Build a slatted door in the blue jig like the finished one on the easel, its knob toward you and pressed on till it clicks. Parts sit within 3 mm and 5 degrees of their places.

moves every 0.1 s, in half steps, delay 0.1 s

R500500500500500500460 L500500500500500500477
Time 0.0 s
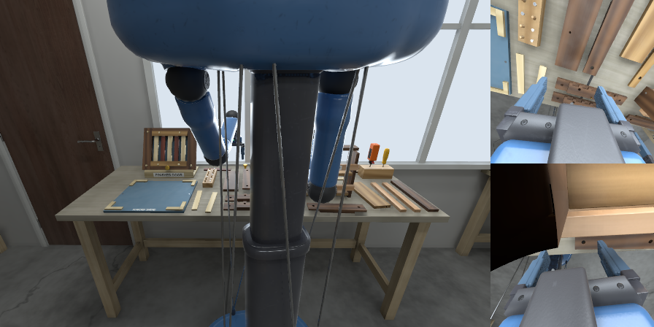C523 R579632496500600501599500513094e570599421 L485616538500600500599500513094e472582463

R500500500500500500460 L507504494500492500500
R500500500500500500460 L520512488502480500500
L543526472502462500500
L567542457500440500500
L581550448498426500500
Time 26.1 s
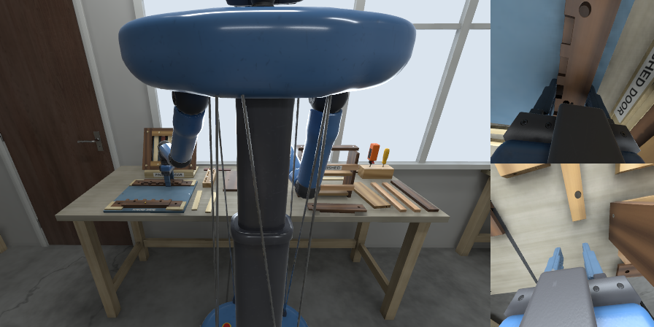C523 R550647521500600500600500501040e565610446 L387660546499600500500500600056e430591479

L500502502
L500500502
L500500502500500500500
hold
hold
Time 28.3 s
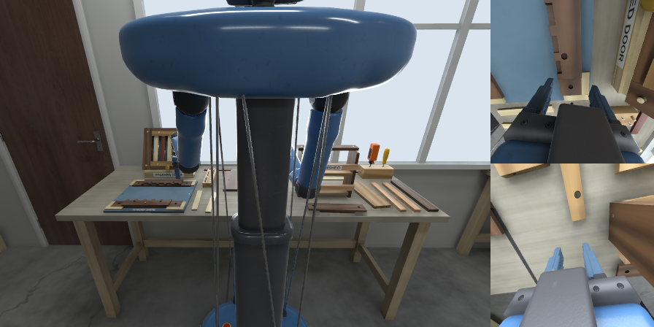C523 R551647521500600500600500501040e565610446 L409647548499600500529500596071e441597475

L616498506500544498500
L616498506500544500500
L616498506500544500500
L614498506500544498500
L614496506500544498500
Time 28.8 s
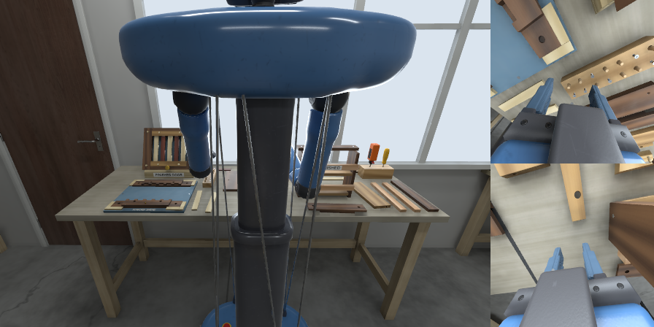C523 R551647521500600500600500501040e565610446 L441647550499600500566501575071e454601472

L616496506500544498500
L616496506500544500500
L614496506500544500500
L614498506500544498500
L614498506500544498500
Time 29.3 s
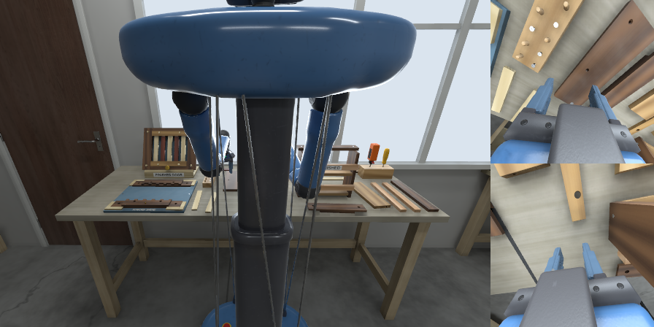C523 R551647521500600500600500501040e565610446 L473646552499600500591501541071e465600474

L612498507502544498500
L603500505500540498500
L580508503500530500500
L551516501500520500500
L523518501
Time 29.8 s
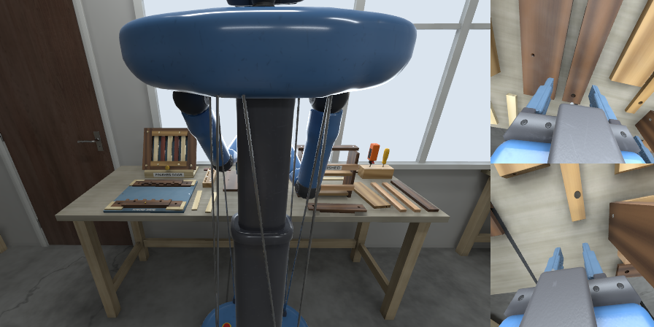C523 R551647521500600500600500501040e565610446 L501646554499600500600501505071e477595479

L506514501502502498500
L500508500
L498502498500500500500
hold
hold
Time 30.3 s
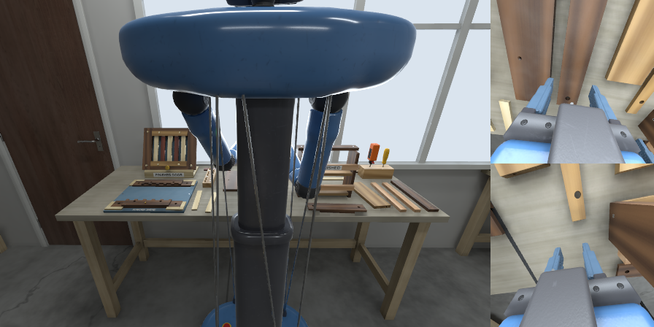C523 R550647521500600500600500501040e565610446 L504650554500600500600500501071e478595479

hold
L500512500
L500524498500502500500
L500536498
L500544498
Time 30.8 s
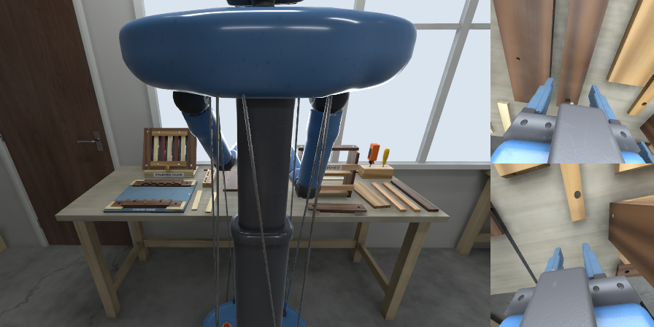C523 R551647521500600500600500501040e565610446 L504652554500600500600500500071e478595479

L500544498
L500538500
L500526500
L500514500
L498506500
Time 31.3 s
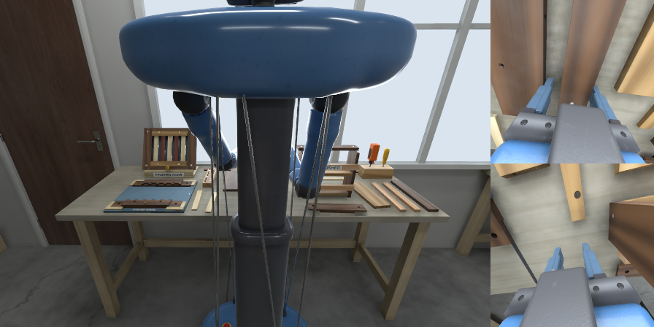C523 R551647521500600500600500501040e565610446 L504663554500600500600500500071e478594479

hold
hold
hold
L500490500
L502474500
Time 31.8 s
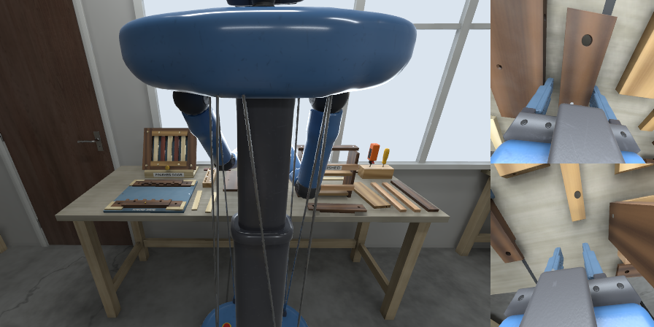C523 R551647521500600500600500501040e565610446 L504664554500600500600500500071e478594479

L502446500
L500428498
L500438500
L500462500
L500488500
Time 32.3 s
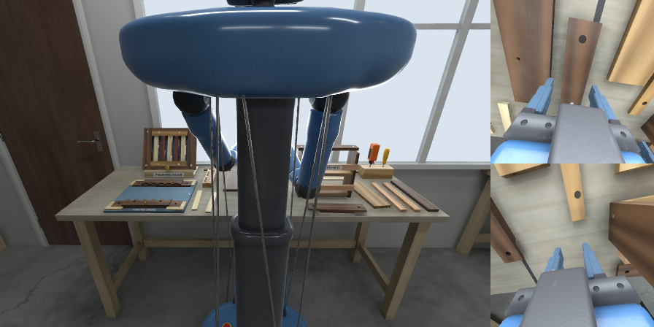C523 R551647521500600500600500501040e565610446 L504650554500600500600500500071e478595479

L500506500
hold
hold
L500500498
hold
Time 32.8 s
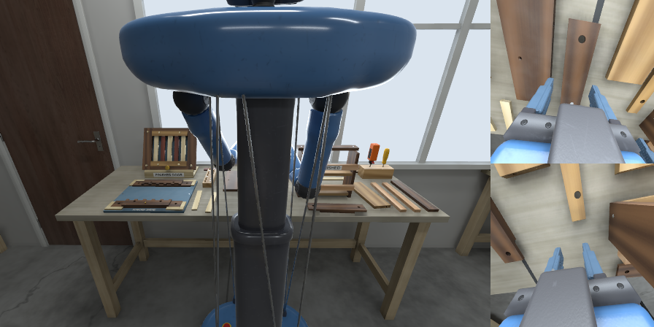C523 R551647521500600500600500501040e565610446 L504650554500600500600500500071e478595479

hold
hold
L504504489500498500500
L507510476500496500500
L506526472500494500500
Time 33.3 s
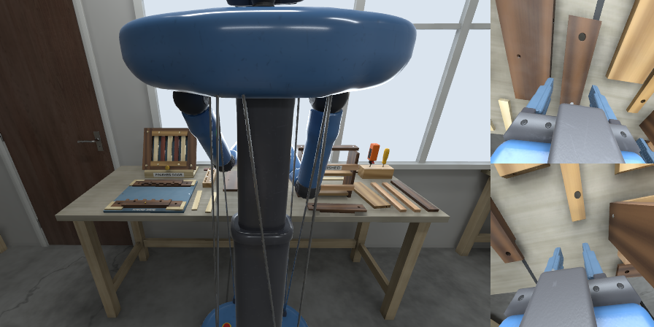C523 R551647521500600500600500501040e565610446 L505650553500600500600500501071e478595478

L506540478
L503548487500498500500
L501550496
L500538500
L500522502
